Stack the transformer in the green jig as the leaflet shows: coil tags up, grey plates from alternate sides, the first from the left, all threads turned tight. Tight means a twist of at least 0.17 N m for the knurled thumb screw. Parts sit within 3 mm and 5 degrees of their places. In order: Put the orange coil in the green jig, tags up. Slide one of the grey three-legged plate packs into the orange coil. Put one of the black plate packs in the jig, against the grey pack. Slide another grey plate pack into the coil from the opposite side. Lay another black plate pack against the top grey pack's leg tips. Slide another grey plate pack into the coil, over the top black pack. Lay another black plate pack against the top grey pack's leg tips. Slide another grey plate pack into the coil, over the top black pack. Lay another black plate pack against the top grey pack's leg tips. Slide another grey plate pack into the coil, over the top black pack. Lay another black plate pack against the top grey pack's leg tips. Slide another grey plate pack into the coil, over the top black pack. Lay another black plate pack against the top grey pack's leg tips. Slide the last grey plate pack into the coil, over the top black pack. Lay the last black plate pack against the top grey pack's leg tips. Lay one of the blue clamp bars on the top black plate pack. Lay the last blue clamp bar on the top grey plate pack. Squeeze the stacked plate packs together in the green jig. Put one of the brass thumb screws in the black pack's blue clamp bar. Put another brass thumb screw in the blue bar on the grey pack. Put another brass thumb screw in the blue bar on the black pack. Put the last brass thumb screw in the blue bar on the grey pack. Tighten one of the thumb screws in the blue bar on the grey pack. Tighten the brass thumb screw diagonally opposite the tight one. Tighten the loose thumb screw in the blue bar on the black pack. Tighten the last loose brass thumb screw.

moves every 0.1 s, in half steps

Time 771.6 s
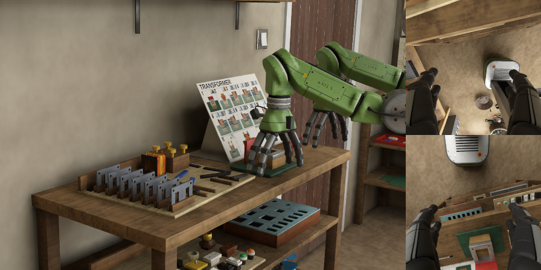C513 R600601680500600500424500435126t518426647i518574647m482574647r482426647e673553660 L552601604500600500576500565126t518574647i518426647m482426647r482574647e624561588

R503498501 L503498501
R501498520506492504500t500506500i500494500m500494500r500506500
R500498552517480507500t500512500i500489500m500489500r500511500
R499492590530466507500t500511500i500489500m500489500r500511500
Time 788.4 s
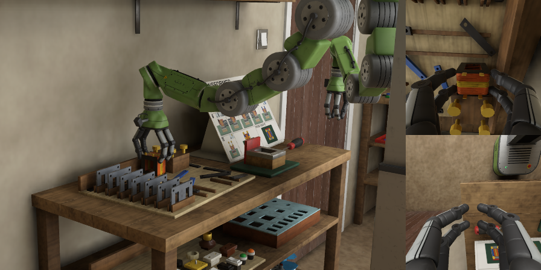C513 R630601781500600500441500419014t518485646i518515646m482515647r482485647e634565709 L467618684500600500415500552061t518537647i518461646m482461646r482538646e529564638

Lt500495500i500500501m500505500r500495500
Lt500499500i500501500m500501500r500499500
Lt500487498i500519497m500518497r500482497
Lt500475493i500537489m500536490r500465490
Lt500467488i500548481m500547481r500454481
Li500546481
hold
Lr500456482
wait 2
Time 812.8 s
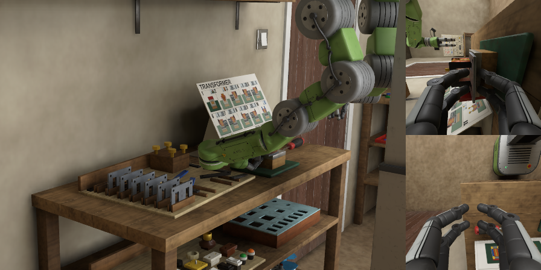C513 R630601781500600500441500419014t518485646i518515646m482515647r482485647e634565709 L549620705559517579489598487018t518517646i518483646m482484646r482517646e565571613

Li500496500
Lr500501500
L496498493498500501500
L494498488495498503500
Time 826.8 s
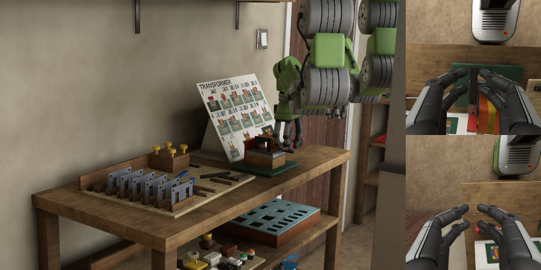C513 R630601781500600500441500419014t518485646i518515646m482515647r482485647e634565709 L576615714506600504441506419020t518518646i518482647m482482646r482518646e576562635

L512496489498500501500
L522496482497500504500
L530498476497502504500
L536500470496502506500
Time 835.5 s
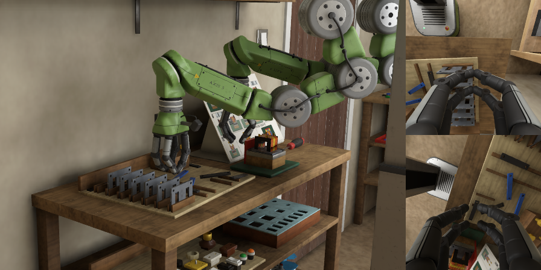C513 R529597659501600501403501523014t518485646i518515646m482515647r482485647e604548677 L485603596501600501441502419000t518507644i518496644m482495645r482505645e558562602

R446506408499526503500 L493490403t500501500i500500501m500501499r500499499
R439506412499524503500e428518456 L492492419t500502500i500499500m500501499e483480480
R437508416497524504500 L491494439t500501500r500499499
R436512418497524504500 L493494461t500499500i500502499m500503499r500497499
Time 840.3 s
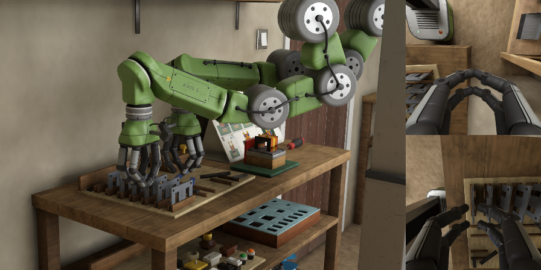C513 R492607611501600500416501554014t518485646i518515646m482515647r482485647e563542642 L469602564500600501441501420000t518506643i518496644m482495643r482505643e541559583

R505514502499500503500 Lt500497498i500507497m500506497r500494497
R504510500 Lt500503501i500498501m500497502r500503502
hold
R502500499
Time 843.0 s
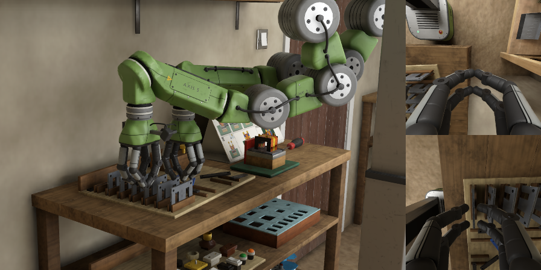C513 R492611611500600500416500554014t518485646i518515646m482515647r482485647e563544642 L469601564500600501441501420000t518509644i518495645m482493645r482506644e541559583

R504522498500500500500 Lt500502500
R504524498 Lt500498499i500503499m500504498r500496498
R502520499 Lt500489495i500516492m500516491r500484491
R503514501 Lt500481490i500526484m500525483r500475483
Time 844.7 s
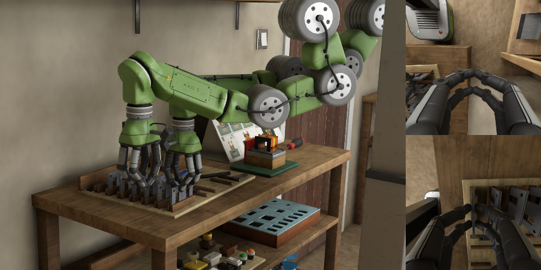C513 R492618610500600500416500554003t518491647i518510647m482509648r482491648e563546641 L469601564500600501441501420000t518507644i518495644m482494644r482506644e541559583

Rt500509496i500485493m500484492r500516492
Rt500520488i500469481m500468479r500532479 Lt500495498i500508496m500508496r500491496
Rt500529479i500457467m500456465r500543466 Lt500485493i500520488m500520488r500480488
Rm500457466r500543466 Lt500481489i500526483m500525482r500475483
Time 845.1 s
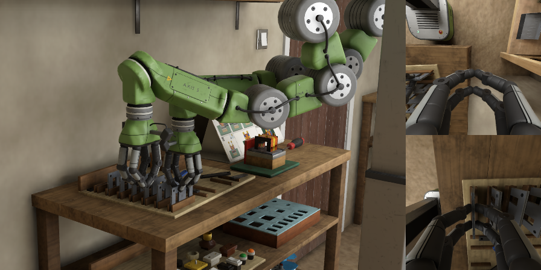C513 R492618610500600500416500554000t518493646i518508646m482508646r482493646e563547641 L469602564500600501441501420000t518507644i518496644m482494644r482505643e541559583

Rt500528481r500542467 Lt500487493i500518489m500518488r500482489
Lt500495497i500509496m500508496r500492496
Lt500502501i500499501m500499501r500502501
R504494498 Lt500503501i500497502m500498502r500503502
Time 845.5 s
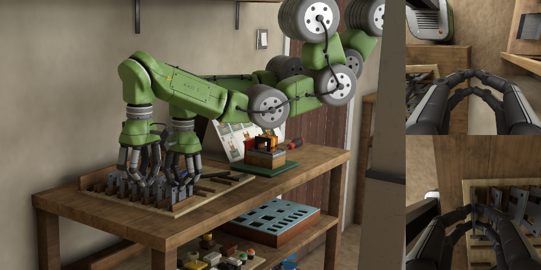C513 R492618610500600500416500554000t518494645i518508646m482508646r482494646e563547641 L469601564500600501441501420000t518509644i518495645m482493644r482507643e541559583

hold
Lt500499499i500501499m500502499r500498499
Lt500489495i500515492m500515492r500485492
Lt500481490i500525484m500526484r500474484
Lt500484492i500523486m500524486r500476487
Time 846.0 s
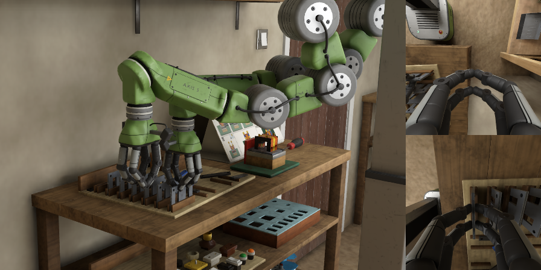C513 R492618610500600500416500554000t518494645i518508646m482508646r482494646e563546641 L469602564500600501441501420000t518507643i518496644m482494643r482505643e541559583

R504494500 Lt500492496i500513493m500514493r500486494
R503486501 Lt500499500i500503499m500504499r500496500
R503476501 Lt500503501i500498501m500499501r500502501
R505468502 Lt500503501i500498501m500499501
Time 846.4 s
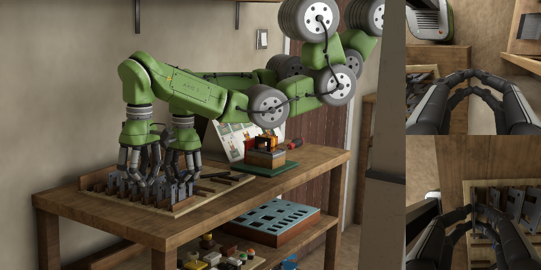C513 R492615610500600500416500554000t518494645i518508646m482508646r482494646e563545641 L469602564500600501441501420000t518508644i518495645m482493644r482506644e541559583

R505466502
R503468501 Lt500494497i500508496m500507496r500493496
R503476501 Lt500485493i500520489m500519488r500481489
R503486501 Lt500481490i500525484m500525483r500475484
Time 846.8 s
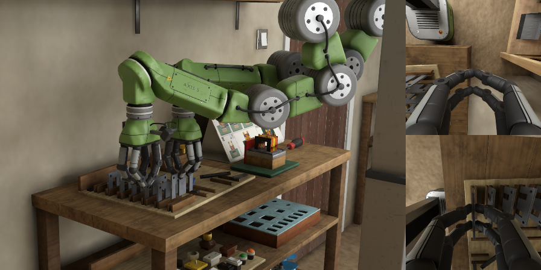C513 R492609610500600500416500554000t518494645i518508646m482508646r482494646e563543642 L469601564500600501441501420000t518507644i518496644m482494643r482506643e541559583

Lt500489495i500515492m500515492r500485492
Lt500497499i500506498m500504498r500495498
Lt500503501i500498501m500497502r500503502
Li500498501
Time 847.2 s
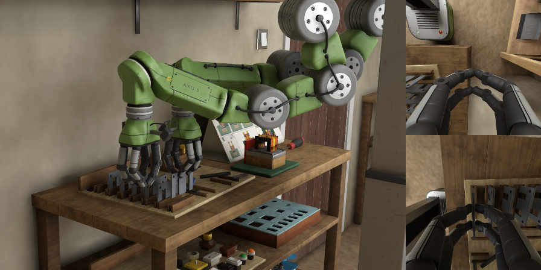C513 R492609610500600500416500554000t518494645i518508646m482508646r482494646e563543642 L469602564500600501441501420000t518509645i518495645m482493644r482507644e541559583

hold
Lt500495497i500507496m500509496r500492496
Lt500486493i500519489m500521489r500479489
Lt500482490i500525484m500526484r500474484
Lt500490495i500515492m500516491r500484491
R503498501 Lt500497499i500505498m500506498r500494498
Lt500503501i500498502m500499501r500501501
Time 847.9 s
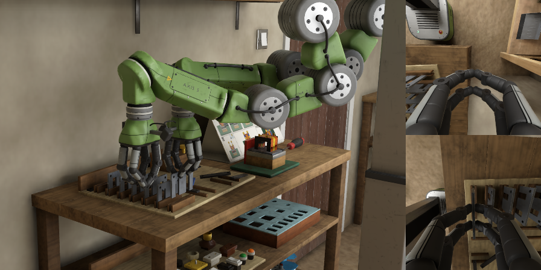C513 R492609610500600500416500554000t518494645i518508646m482508646r482494646e563543641 L469602564500600501441501420000t518507644i518496644m482494644r482505643e541559583

Li500498501m500499501r500501501
hold
Lt500495498i500506496m500507496r500493496
Lt500486493i500519489m500519488r500481488
Lt500481489i500525483m500526482r500475482 B500499500
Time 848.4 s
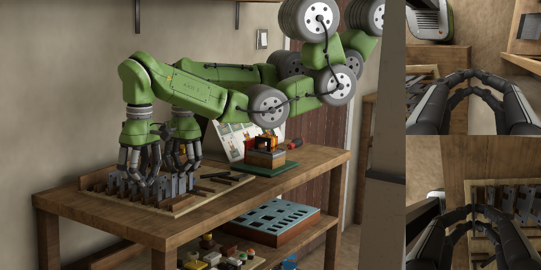C513 R492609610500600500416500554000t518494645i518508646m482508646r482494646e563543641 L469602564500600501441501420000t518507643i518496643m482494643r482505643e541559583

Lt500489495i500516492m500516491r500484491 B500491500
Lt500497499i500506498m500506498r500495498 B499478500
R508496507 Lt500503501i500497502m500497502r500503502 B498463500
R513494511 Lt500503501 B498452500
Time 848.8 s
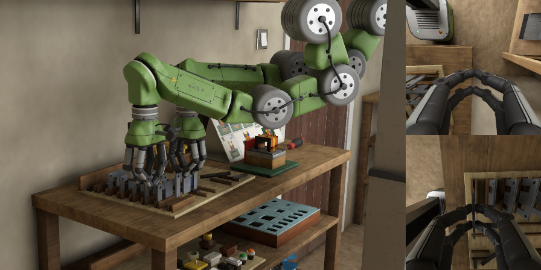C513 R496609616501600500416500554000t518494645i518508646m482508646r482494646e569543649 L474603570501600501441502420000t518508644i518495644m482494644r482507644e548559590

B498445500
Lt500495498i500506497m500507497r500493497 B498443500
Lt500486494i500519490m500520490r500480490 B498446500
R495500491502500499500 Lt500480490i500526483m500527483r500473483 B498453500
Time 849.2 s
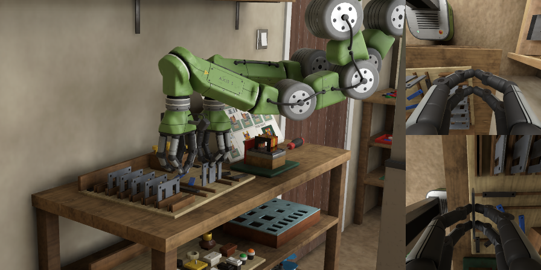C513 R514608637500600499416500554000t518494645i518508646m482508646r482494646e584543668 L491601592500600500441500420000t518507644i518496644m482494644r482506643e562559609

Lt500489495i500516491m500517491r500483491 B499464500
R498500492 Lt500497498i500507497m500507497r500493497 B499477500
Lt500503501i500498501m500499501r500501501
Lr500502501
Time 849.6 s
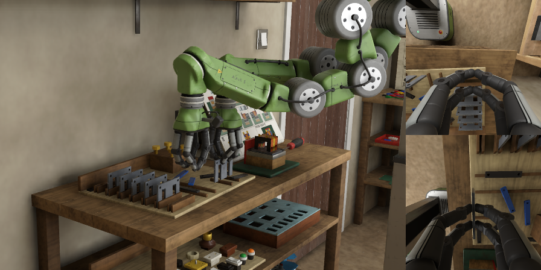C513 R520609646500600500416500554000t518494645i518508646m482508646r482494646e590543676 L498601600500600500441500420000t518508644i518496644m482494644r482506644e569559617

Li500498501
Lt500496498i500505498m500506497r500494497
Lt500487493i500518490m500518489r500482489
Lt500481489i500526482m500526482r500474482
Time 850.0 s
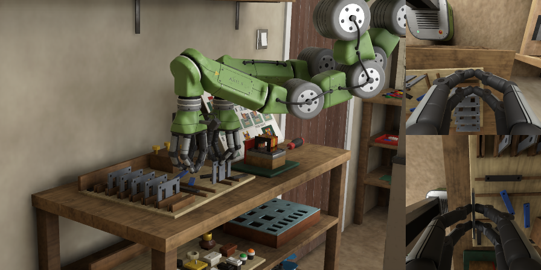C513 R519609644500600500416500554000t518494645i518508646m482508646r482494646e590543676 L496602598501600501441501420000t518507644i518496644m482494644r482506643e569559617

L507494505t500486492i500520487m500520487r500480487
Lt500493497i500510495m500510495r500490495
Lt500501500i500501500m500501500r500500501
R501498497i500458467r500541468 Lt500503502i500497502m500497502r500503502
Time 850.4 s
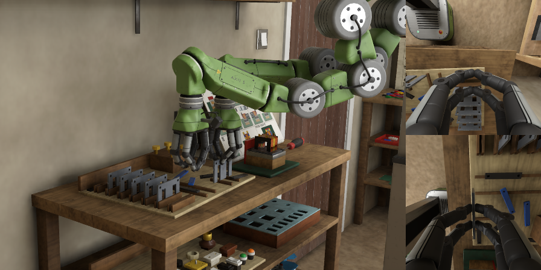C513 R520609645500600500416500554000t518494645i518508646m482508646r482494646e590543676 L497601599500600501441501420000t518508644i518496644m482494643r482506643e569559617

Lt500503501m500498501
Lt500501500i500499500m500501500r500499500
Lt500490495i500513493m500514493r500486493
Lt500481491i500525485m500526485r500474485
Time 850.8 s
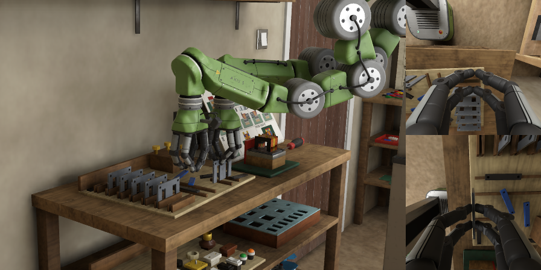C513 R519609644500600500416500554000t518494645i518508646m482508646r482494646e590543676 L497601599500600501441501420000t518508644i518496644m482494644r482506644e569559617

Lt500482491i500524485m500525484r500475484
Lt500490495i500515492m500516491r500484491
Lt500498499i500505498m500506498r500494498
Lt500503501i500498501m500498501r500502501
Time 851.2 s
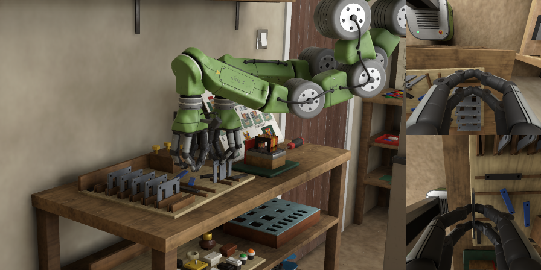C513 R519609644500600500416500554000t518494645i518508646m482508646r482494646e590543676 L497601599500600501441501420000t518507644i518496644m482494644r482505643e569559617

Lt500503501i500497501
Li500498501
Lt500495498i500508497m500507496r500493496
Lt500485493i500520489m500519489r500481489
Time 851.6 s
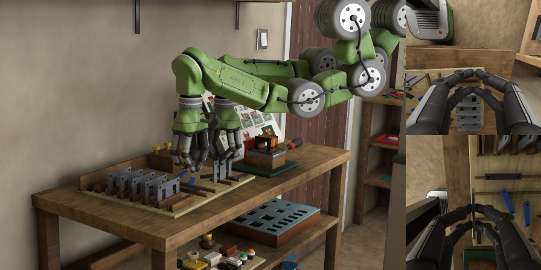C513 R519609645500600500416500554000t518494645i518508646m482508646r482494646e590543676 L497601599500600501441501420000t518509644i518495645m482493644r482507644e569559617

Lt500480490i500526483m500525483r500475483
Lt500486493i500520488m500519489r500481489
Lt500494497i500510495m500509496r500491496
Lt500501500i500501500m500499501r500501501
Lt500503501i500498501m500497502r500503502
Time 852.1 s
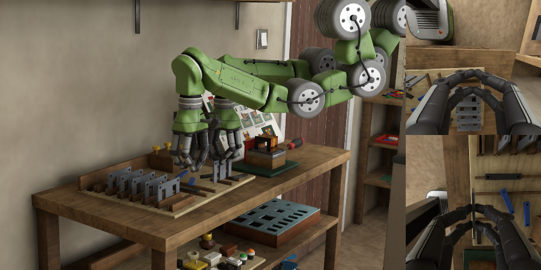C513 R519609644500600500416500554000t518494645i518508646m482508646r482494646e590543676 L497601599500600501441501420000t518508644i518495645m482493644r482506643e569559617

Li500498501m500498501
R505490502500496504500 Lt500501500
R506476504498492510500 Lt500493497i500509496m500510496r500490496
R512458510496486518500 Lt500484492i500521488m500522488r500478488
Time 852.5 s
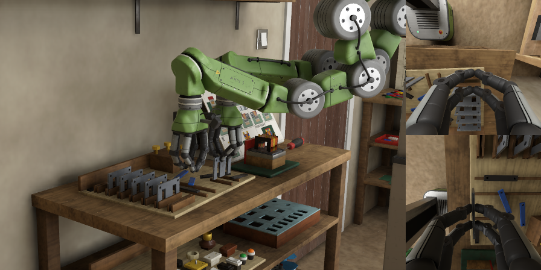C513 R520605645495600499414496550000t518494645i518508646m482508646r482494646e593544677 L497602599501600501441501420000t518508644i518496644m482494644r482506644e569559617

R515442517494480528500 Lt500482490i500525484m500526484r500475484
R524432528493474535500 Lt500490495i500515492m500516492r500485492
R533426542493468539500 Lt500498499i500505498m500506498r500495498
R539434554492468542500 Lt500502501i500498501m500499501r500501501
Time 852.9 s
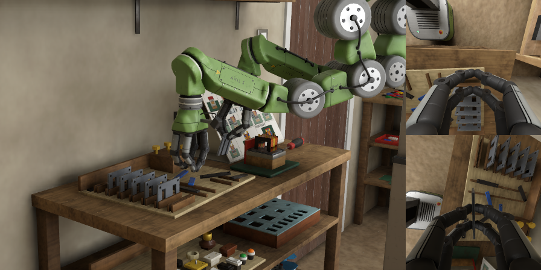C513 R524590652468594489409473532000t518494645i518508646m482507646r482494646e610553685 L497601599501600501441501420000t518508644i518496645m482494644r482506644e569559617

R544446565492466542500 Lt500502501r500501501
R548460576493466544500 Lt500501500
R551474582493466544500 Lt500494497i500508495m500509495r500491495
R554486583492466542500 Lt500485493i500520488m500520488r500480488
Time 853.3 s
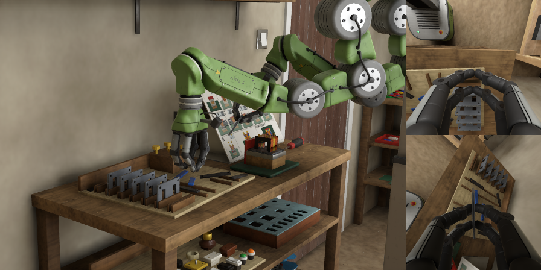C513 R534582668444578472417445512000t518494645i518508646m482507646r482494646e634566699 L497601599501600501441501420000t518508644i518496644m482494644r482506644e569559617

R556496583492466542500 Lt500483491i500524485m500524484r500476484
R555502586493468544500 Lt500491495i500514492m500514492r500486492
R555508586492468545500 Lt500498499i500504498m500504498r500496498
R553514585492466545500 Lt500503501i500498502m500497502r500503502
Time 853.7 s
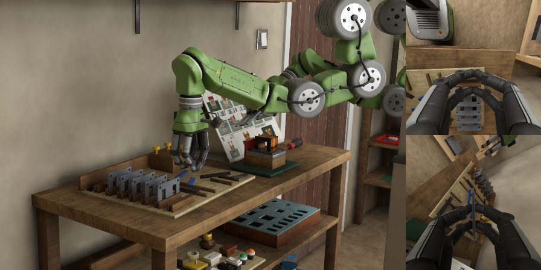C513 R546582686432555452439421497000t518494645i518508646m482507646r482493646e658573702 L497601599500600501441501420000t518508644i518495644m482494643r482506643e569559617

R551518586492468545500
R551520586492468545500 Li500499501m500499501
R551522586492466545500 Lt500494497i500509495m500510495r500490495
R549524587491468540500 Lt500485493i500521488m500522488r500478488
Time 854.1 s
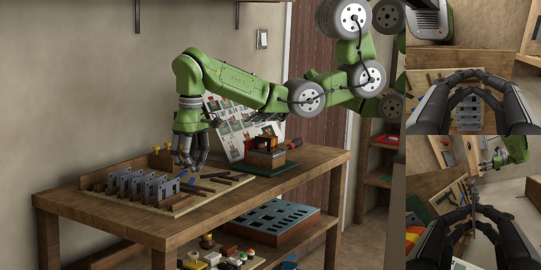C513 R557586704432528432470405491000t518494645i518508646m482507646r482493646e659577697 L497601599500600501441501420000t518508644i518496644m482494644r482506644e569559617

R549528587492472538500 Lt500482490i500525484m500525484r500475484
R550530589494478532500e453522549 Lt500490495i500515492m500515492r500485492e500498500
R552532588496484522500 Lt500498499i500505498m500505498r500495498
R553536585497488515500 Lt500503501i500498501m500499501r500501501
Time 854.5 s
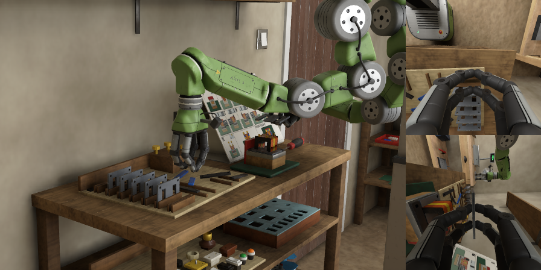C513 R568592723439512421491401492000t518494645i518508646m482507646r482493646e649581706 L497601599500600501441501420000t518508644i518496644m482494644r482506644e569559617

R551542582498492510500 Li500498501m500499501r500501501
R537542564
R524538542 Lt500494497i500508496m500509495r500491495
R517538529 Lt500485493i500520488m500520488r500480488
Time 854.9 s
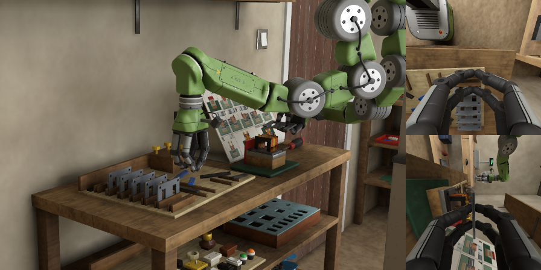C513 R575601736441509420495400492000t518494645i518508646m482507646r482493646e645580717 L497601599500600501441501420000t518508644i518496644m482494644r482506644e569559617

R513538525 Lt500481490i500526483m500525483r500475483
R510546520 Lt500489494i500517490m500516490r500484490
R505554511 Lt500496498i500507497m500506497r500494497
R501544502 Lt500503501i500497502m500497502r500503502
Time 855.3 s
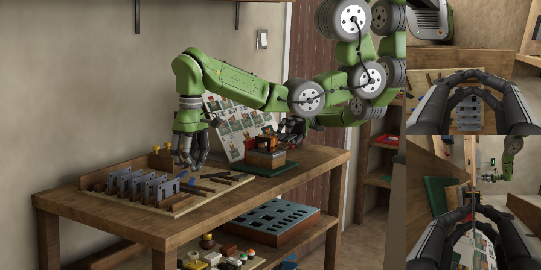C513 R576612739441509420495400493000t518494645i518508646m482507646r482493646e643581722 L497601599500600501441501420000t518508644i518496644m482494643r482506643e569559617

R497528495 Lt500503501
R499514494 Li500498501
Lt500496499i500505498m500506498r500494498
Lt500487494i500518490m500519490r500481490
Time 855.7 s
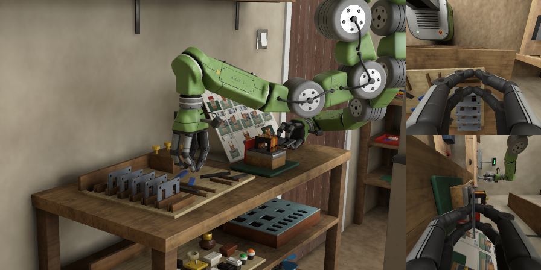C513 R576615738441510420494400492000t518494645i518508646m482507646r482493646e643583723 L497601599500600501441501420000t518508644i518495645m482494644r482506644e569559617

Ri500458466r500541469 Lt500480489i500527482m500528482r500472482
Lt500485492i500522486m500523486r500477486
Lt500493496i500512493m500513493r500487493
Lt500500499i500502499m500503499r500497499
Lt500503501i500498501m500498501r500502501
Li500498501
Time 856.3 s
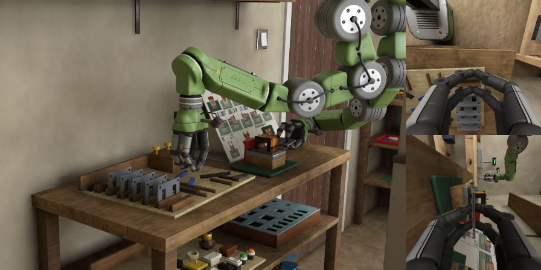C513 R576615739441510420494400492000t518494645i518508646m482507646r482493646e643583723 L497601599500600501441501420000t518508644i518495644m482494644r482506644e569559617

hold
Lt500492496i500511494m500511494r500489494
Lt500483491i500523486m500522486r500478486
Lt500481490i500526483m500525483r500475483
Lt500489495i500516491m500515491r500485491
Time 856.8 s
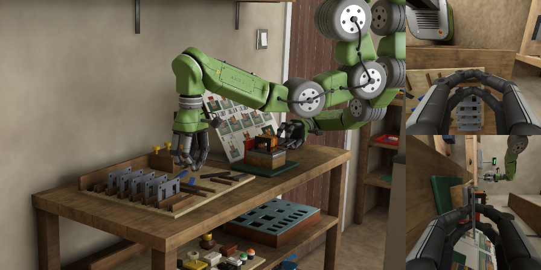C513 R576615739441510420494400492000t518494645i518508646m482507646r482493646e643583723 L497601599500600501441501420000t518506643i518496644m482495642r482505642e569559617

Lt500497499i500506498m500505498r500495498
R499498498 Lt500503501i500498501m500497502r500503502
R498498496 Li500498501
R497500495
R496502493 Lt500496498i500505497m500507497r500493497
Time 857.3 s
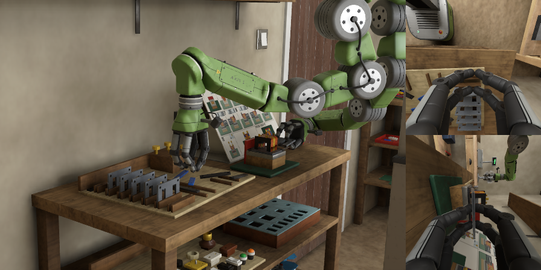C513 R575615738441510420494400492000t518494645i518508646m482507646r482493646e643583722 L497601599500600501441501420000t518509644i518494645m482492644r482508644e569559617

R494502492 Lt500487494i500518490m500520490r500480490
R494500492 Lt500481490i500526483m500527483r500473483
R494500492 Lt500487493i500519489m500521488r500479488
R495500491 Lt500494497i500510495m500511495r500489495
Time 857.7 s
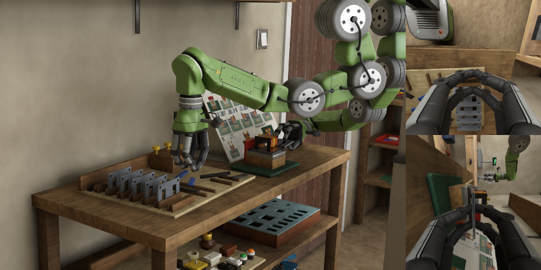C513 R573616736441510420494400492000t518494645i518508646m482507646r482493646e642584721 L497601599500600501441501420000t518506643i518496643m482495643r482505643e569559617

R495500491 Lt500502500i500500501m500501500r500499500
R493500490 Lt500503501i500497502m500498501r500502501
R493498490
R495498491 Li500499500m500501500r500499500
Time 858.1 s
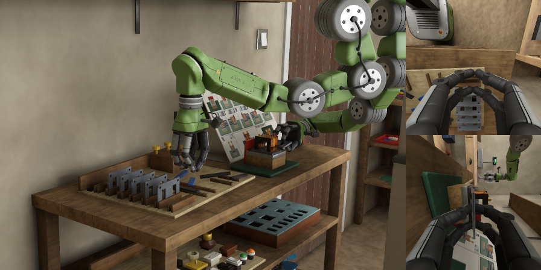C513 R571616734441510420494400492000t518494645i518508646m482507646r482493646e642584720 L497601599500600501441501420000t518510644i518494645m482492644r482507644e569559617

R495498491 Lt500490496i500513493m500513493r500487493
R495498491 Lt500482491i500525485m500524485r500476485
R495498491 Lt500482490i500525484m500524484r500476484
R495500491 Lt500490495i500515492m500514492r500486492
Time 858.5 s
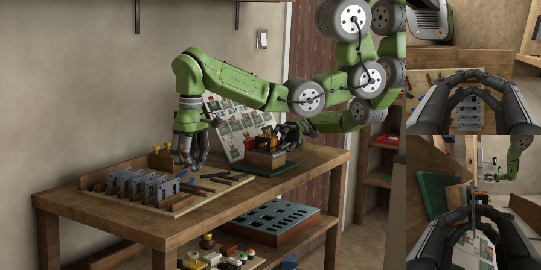C513 R570616732441510420494400492000t518494645i518508646m482507646r482493646e642585719 L497601599500600501441501420000t518507644i518497644m482495643r482505643e569559617

R495498491 Lt500498499i500505498m500504498r500496498
R495498491 Lt500503501i500497502m500497502r500503502
R495500491 Li500497501
R495502491 Lm500499501
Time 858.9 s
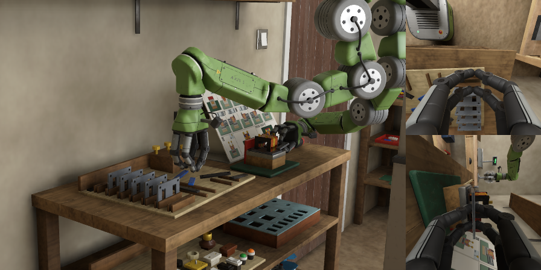C513 R569616730441510420494400492000t518494645i518508646m482507646r482493646e643585718 L497601599500600501441501420000t518509645i518494645m482492644r482507644e569559617

R495502491 Lt500495498i500507497m500507497r500493497
R496504493 Lt500486494i500519490m500520490r500480490
R496504493 Lt500481490i500527483m500528483r500473483
R497504495 Lt500489494i500517490m500518490r500483490
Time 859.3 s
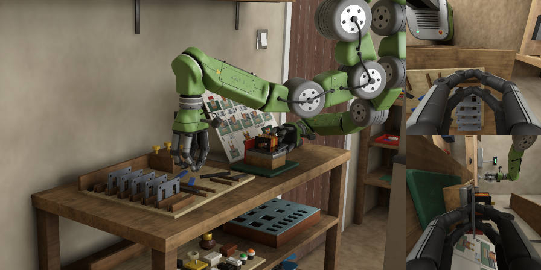C513 R567617729441510420494400492000t518494645i518507646m482508646r482494646e643586717 L497601599500600501441501420000t518506644i518496644m482495643r482505644e569559617

R498506496 Lt500496498i500507497m500507497r500493497
Lt500503501i500498501m500499501r500501501
Lm500498501r500501501
hold
